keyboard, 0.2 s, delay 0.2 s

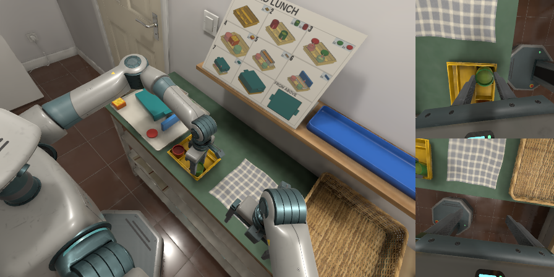R 186 636 129, 0 100 0, 72 0 -69, 128. L 44 774 425, 0 100 0, -54 0 -84, 53. Base. Camera 825, 9 80 60, 99 -11 0

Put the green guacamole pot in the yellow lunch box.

L> d1 z14
